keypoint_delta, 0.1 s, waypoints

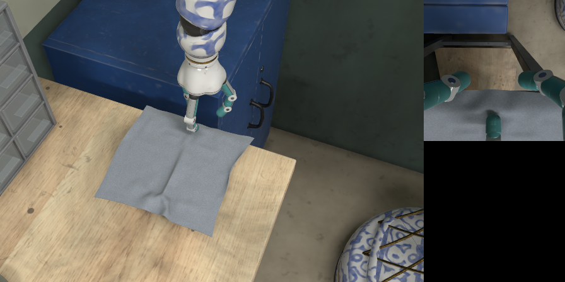R -19 745 633, -1 100 -1, 62 0 -79, 58, tips 0 -37 146, 32 19 147, -32 17 147. Camera 760, 0 80 60, 100 0 0

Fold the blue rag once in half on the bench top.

R502502505489503494503497478t500494500i506503500m498503500
